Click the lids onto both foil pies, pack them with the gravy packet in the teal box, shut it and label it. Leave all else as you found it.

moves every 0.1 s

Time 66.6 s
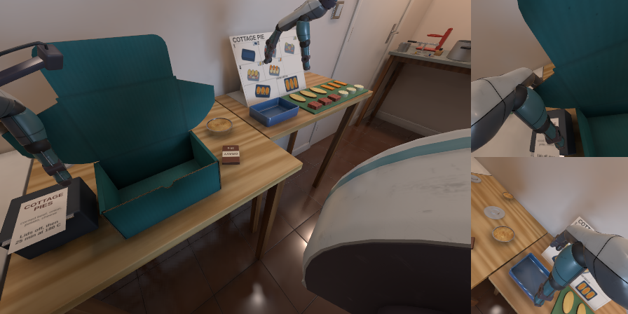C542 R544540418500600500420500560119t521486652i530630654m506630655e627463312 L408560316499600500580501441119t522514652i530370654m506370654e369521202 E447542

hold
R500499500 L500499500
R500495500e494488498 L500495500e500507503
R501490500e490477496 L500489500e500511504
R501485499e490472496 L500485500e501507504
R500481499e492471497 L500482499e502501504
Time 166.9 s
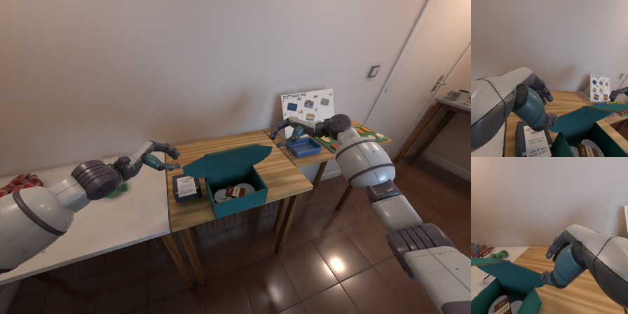C539 R549613419422560482463478590034t522530653i530584654m506585654e619617299 L442612380573558536529522407033t521468653i530416654m506414654e344596242 E493539

R513521492492506506500i500501500 L489527486498494492500t500501500i500499500m500499500
R508516495495504504500 L493519491498496495500t500503501i500498501m500500501
R503508498m500501500 L496510496499497498500
hold
R500501501500500500500 L500502501500500500500t500501500
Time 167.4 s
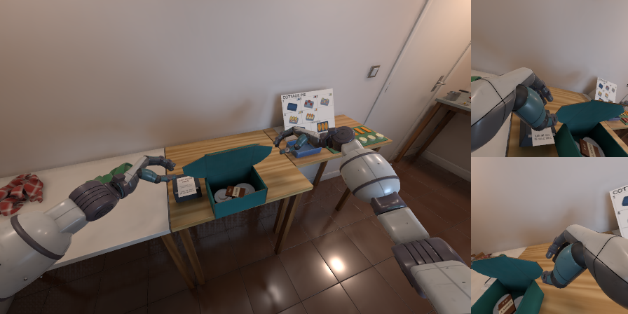C539 R553619417417553483470483594035t521530653i530585654m506585654e620621293 L438620376574553541538517409034t522469653i530415655m506415655e346603233 E493539

hold
R500500500
hold
hold
R495501499t500504500i500498500m500497500 L505501502t500497500i500504500m500504500
R489502497i500496500m500496500 L510502504i500502499m500502499
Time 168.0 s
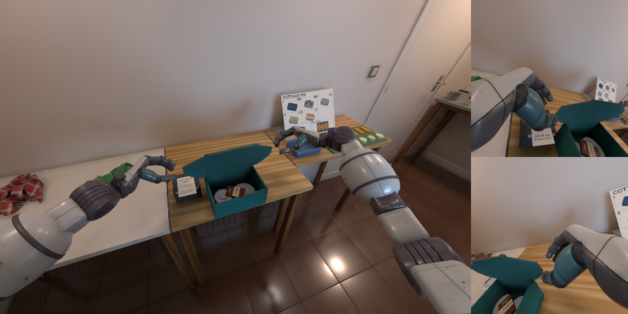C539 R552619417417553483470483594034t521531653i530585654m506585654e620621293 L439620376575553540537517409033t522469653i530416655m506416655e346603234 E493539

R484503496t500504500 L515503507t500494499i500505499m500503499e509510512
R481503495t500503499i500499500m500499500 L518504509t500498500i500501500
R479503495499500500500t500501500m500499500 L519503510500500500500i500501500
R480505495t500501500i500499500 L518505509499500500500t500496499i500503499m500502499
R483502496t500504499i500497499m500498499 L515503508t500501500i501500500m500499500
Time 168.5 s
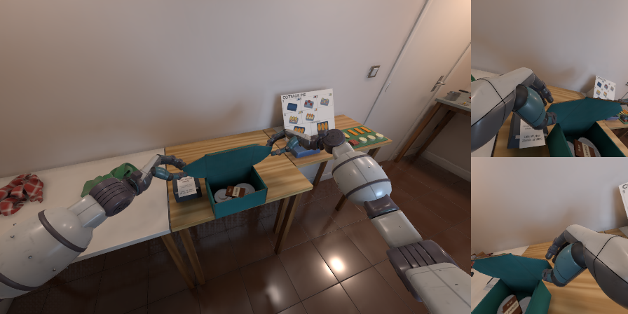C539 R542621415417553482470484594026t522535653i530582654m506582654e618624292 L448622381575553540537516409026t522465653i529420654m506419654e352610240 E493539

R488502496t500499500i500500501m500499500 L512502506t500497499i500502500m500501500
R494502498t500499500i500500501m500500501 Lt500495499i500503500m500501500
R498500499m500501501 Lt500493499i500504499m500502500
L500500500t500503501i500498501m500499501
Ri500497500m500497500 Lt500504502i500499501m500500501
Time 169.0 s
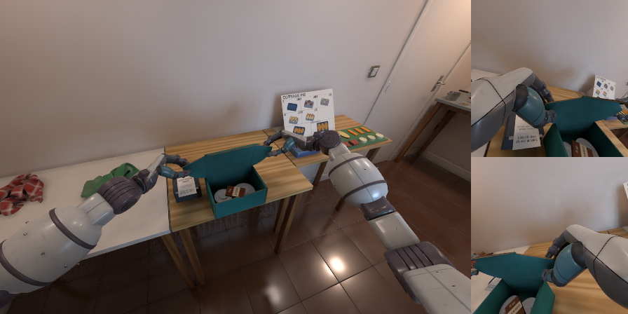C539 R539622414417553483470484594026t522535653i530581655m506581655e617625292 L451623383575553540537516409018t522459652i530423654m506420654e355613243 E493539

Rt500504501i500493500m500494500 Lt500501501i500502501m500504500
Lt500497500i500505500m500505500
Rt500504500i500493499m500494499 Lt500495500i500505500m500505500
Rt500506500i500493500m500494500 Lt500496500i500505500m500505500
Rt500506500i500494500m500495500 Lt500496500i500505500m500505500
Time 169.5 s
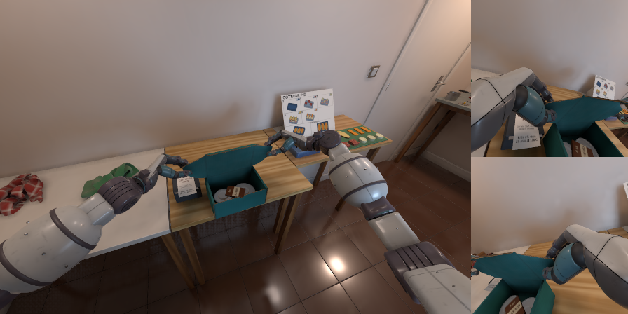C539 R539622414417553482470484594012t522540653i530572655m506573654e617625292 L451623383575553540537516409013t522459653i530427655m506425655e355613243 E493539

Ri500494500m500495500 Lt500496500i500506500m500505500
Rt500506500i500494500m500494500 Lt499496500i500506500m500505500
Rt500506500m500494500 Lt499496500i500506500m500505500
Rt499506499i500499499 Lt500496500m500505500
Rt500504498i500495498m500499499 Lt500499500i500502499m500501500
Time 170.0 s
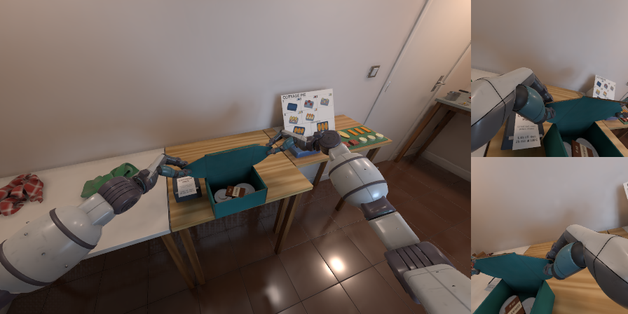C539 R539621414417553483470484594000t522546654i530566656m506566656e617625292 L451623383575553540537516409001t521454653i530434655m506433655e355613243 E493539

Rt500508497i500493497m500498498 Lt501495498i500504498m500500499
Rt501512495i499490496m500497497 Lt501491497i500507497m500501498
Rt501513496i499491497 Lt501488496i499509497m500503498
Ri499491497m500496498 L500499500t501490497
Lt501489497
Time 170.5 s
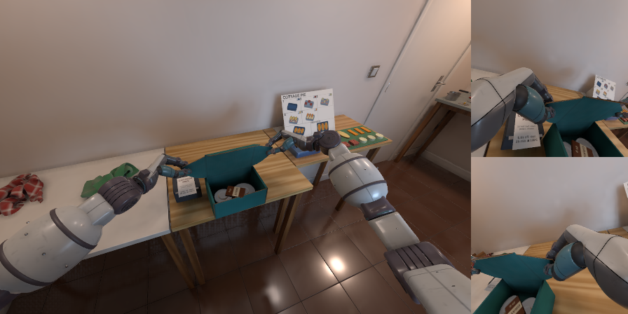C539 R539622414417553483470484594000t521547653i530565655m505567654e617625292 L451623383575553540537516409000t521453653i529435655m506433654e355613243 E493539

hold
Li500508497
hold
L500500499
R501500498500502500500 L501500498500498500500
R501500496500505500500 L502501496500495499500
R502501493499508501500 L504501493500492499500
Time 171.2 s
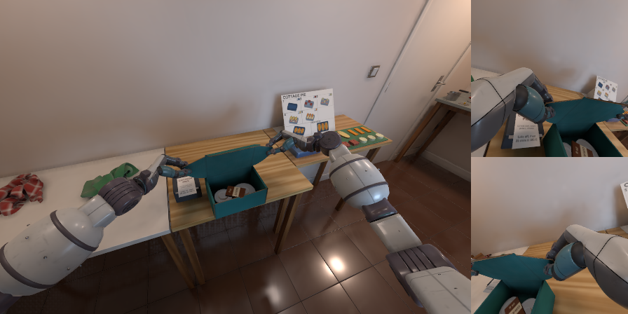C539 R539622413416553485473484595000t521547653i530565655m505566654e618625289 L451623382574553542541516410000t521453653i530435655m506433654e357616241 E493539

R502502490499510501500 L506502490500489498500
R502502489499511501500 L508502490500488498500
R501502488499512502500 L508502490500487498500e531535488
R500502489499512502500e514504475 L509501492500486498500e534535491
R498502489499512502500e512504477 L510502492500486498500
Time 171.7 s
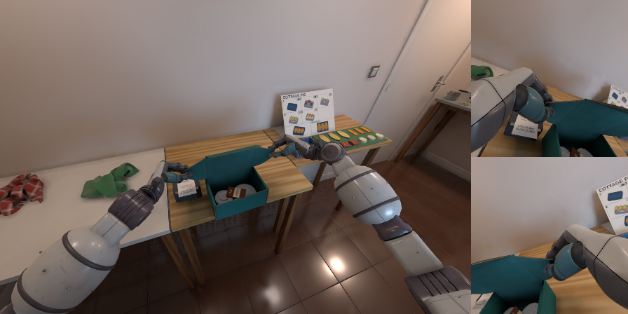C539 R540622409414551502494486599000t521547653i530564655m505567655e625628277 L454624377564550557560514421000t521452653i530435655m506432654e370633235 E493539

R497502488499512501500e507506478 L511502494500486498500
R495501488498513501500e502509479 L511502495499486498500
R494501491498513501500 L512501498499487497500
R492501493498512501500 L512500501498487497500
R491501495497512501500 L512500503498486498500
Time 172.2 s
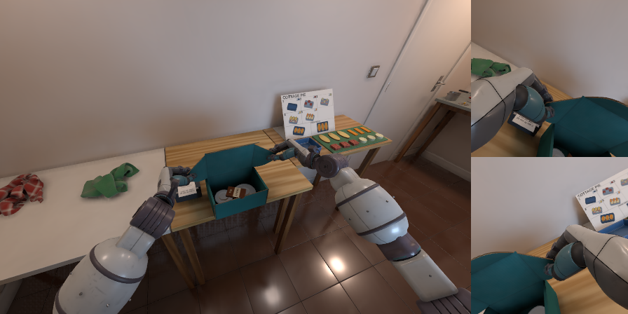C539 R539622405415550520517489598000t521547653i530565655m505566654e625633267 L457624376551549571578509438000t521452653i530434655m506433654e391648234 E493539

R491501496497512501500 L512500505498486498500
R490501497497512500500 L512501506498487498500e543516515
R490501499498512500500 L512501508498487499500e542513517
R489501500498512500500 L512501509498486499500e544511518
R488501501498513500500 L512501510499487499500e543509518
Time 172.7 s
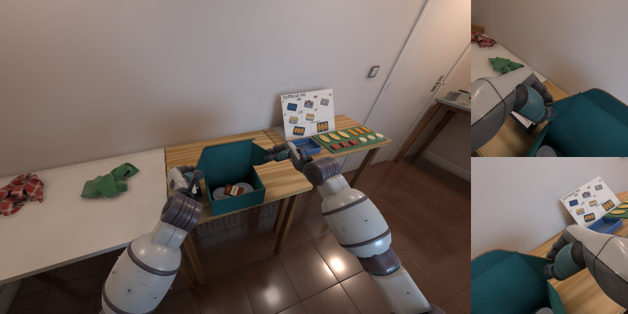C539 R536622404421550536539494592000t521547653i530566655m505565654e610645263 L462624379534550580591505459000t522453653i530433655m506434653e414656241 E493539

R488501502498513500500 L512500511499488499500i500510496m500501500e537506519
R487501503498512500500 L511501512499489499500e524501523
R487500505499512500500 L510500513499490499500e515496525
R486501507499512500500 L509502513499491500500e512495524
R486501507499511500500 L508502513499492500500e511495523
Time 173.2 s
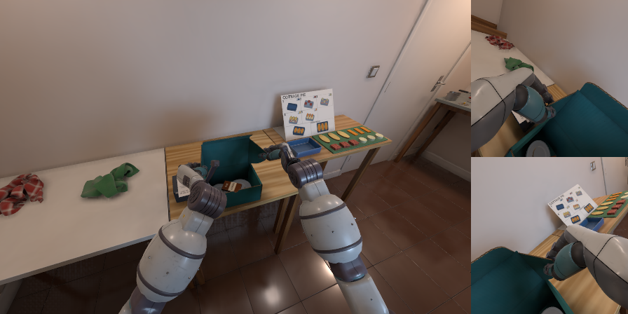C539 R532622407431550552558497581000t521547653i530566655m505565654e588654263 L466623384518550585597503478000t523453653i530432655m506435653e426657252 E493539

R487501507499510500500t502513496i500490496m501498499 L508502513499493500500t499489496m500499500e510495522
R488500508500509500500e473505506 L509501513500494500500e509494522
R488500509500508500500e481502508 L508501513500494500500i499511496m500501499e508493522
R490500507500506500500e488500508 L507502512499494500500e510494518
R491500505500505500500e493499507 L506501510499496500500
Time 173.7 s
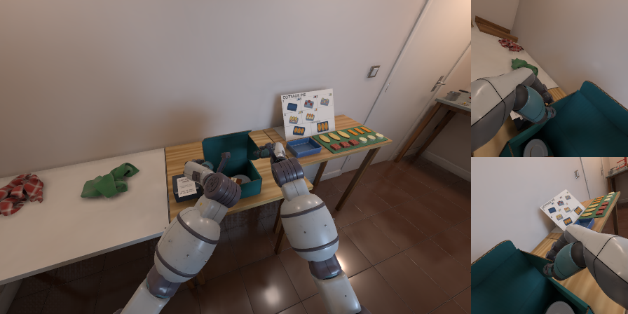C539 R527622411440550562571498571000t522547653i530567655m506565654e576657265 L468623390507550586600502491000t522453653i530432655m506435653e431654262 E493539

R494500503 L505501506499498500500
hold
hold
hold
R499500502499496500500t500506498i499494498m500499500 L498502502500504500500t499494498i500506498e485497499
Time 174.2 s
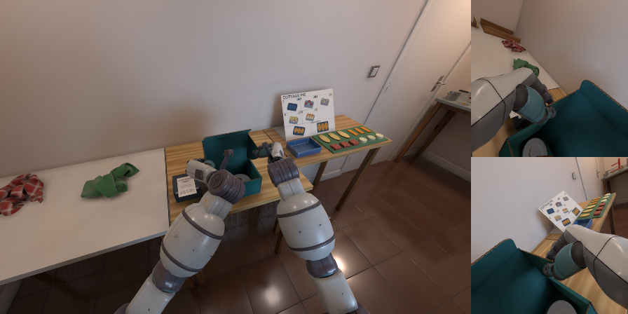C539 R526622411441550564573498569000t522547653i530567655m506565654e575656266 L469623391505550586600502493000t522453653i530432655m506435653e433653264 E493539

R501500504499492499500t500501500i500499500m500500501 L494502501499508500500t500501500i500501500e472495498
R504500506499487499500t500499500i500501500m500501500 L491502501498511500500i500499500m500499500e466495494
R505501507498484499500 L491502500498513500500e467497491
R508500508498483498500t500500499i500501499m500502499 L490500500499513500500t499500500i500499500m500498501
R508500508499482498500t500499500m500502500 L490500500499513500500t500501500i500499500m500498500
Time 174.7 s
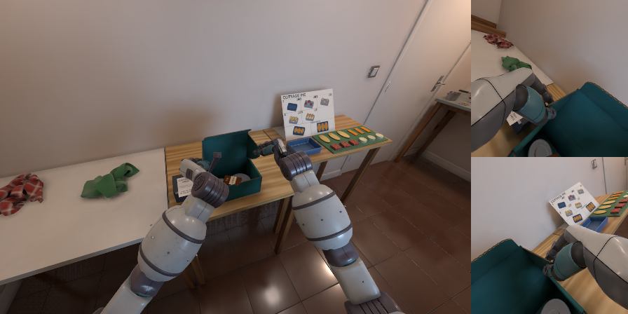C539 R528622414430553548556498583002t522545654i530569656m506566654e593649272 L465624391520552583597502475003t523455653i530430655m506434653e418651261 E493539

R508499509499482498500t500495499i500505499m500506500 L489499501499514501500t500505499i500495499m500494500
R509498510499482498500t499491500i500510499m500509501 L488499501498515501500t500508499i500486500m500490500
R509498510499483497500t499490500i500514499m500512501 L486498502498517501500t499511500i500487498m500487501e456484493
R510497509499483497500t499490500i499517499m500512501 L486498503498518501500t499511501i500486499m500487502e452479494
R513493506498483496500t500490500i500512500m500512500 L485497503497518502500t499511500i500491499m500488501
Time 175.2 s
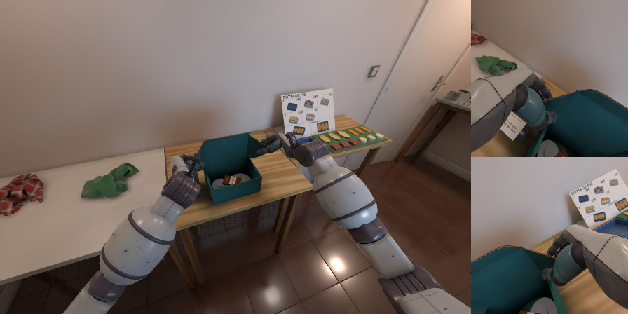C539 R531622417421557524527497596027t521534653i530583654m506579655e614634282 L460623392541555573586503449028t522466653i530416654m506420654e397645256 E493539

R517488502499484495500t500489500i500508501m500511500 L486496500497518502500t500511500i500491501m500488501
R519486499499484494500t500489500i500506501m500511500 L486491494497519503500t500512500i500492501m500488500
R519486498500483494500t500489500i500508500m500511500 L485486489496519504500t500512500i500491500m500488500
R516484501501483494500t500489500i500510500m500511500 L484482487496518505500t500510500i500491500m500490500
R512488504502484494500t500493500i500507500 L485484488496518506500t500506500e452458497
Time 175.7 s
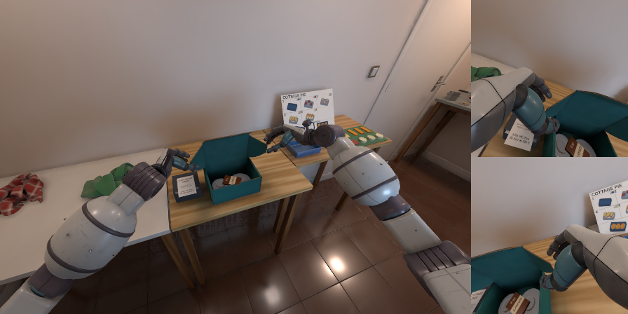C539 R540615417424565500497496600059t521518653i530597655m506597655e626618290 L453618388558563552565503424061t521483653i530402654m506402655e373629254 E493539

R506493508505485494500 L486487495498518507500e459459500
R502496512508486494500 L488491502500517509500e468463503
R499497514509486494500 L490494508502516510500
R498497514509487493500 L492496512503515511500
R497498513509487493500 L492497515504514511500
